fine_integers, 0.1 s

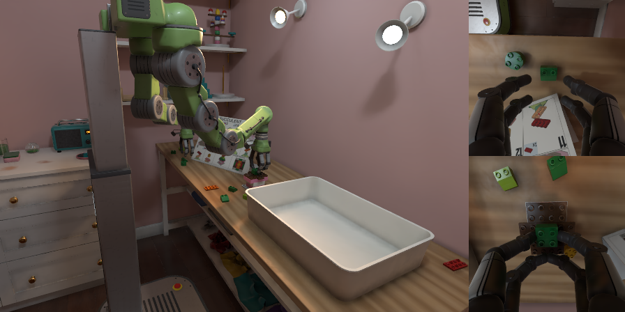R 534 37 96, 0 0 -100, -3 100 0, 25, tips 18 -20 146, 18 21 146, -18 6 141, -18 -5 141. L 349 545 56, 0 0 -100, 1 100 0, 47, tips 18 32 147, 18 -31 146, -18 -31 146, -18 31 147. Base. Camera -176 -1011 562, 46 84 -31, 88 -47 3
53428,3711,9634,393,-31376,-42,2478,1842,-1994,14592,1842,2084,14608,-1842,558,14104,-1842,-450,14103,34941,54463,5617,177,31403,15,4696,1833,3177,14672,1842,-3119,14645,-1842,-3095,14633,-1842,3124,14659,0,0,0

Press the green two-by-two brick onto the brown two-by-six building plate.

53430,3708,9646,258,-31443,124,979,1842,755,13319,1842,-1929,12505,-1842,-1536,12882,-1842,1574,12873,34946,54468,5616,178,31404,17,4700,1833,3181,14672,1842,-3119,14645,-1842,-3085,14632,-1842,3124,14659,-6,9,1
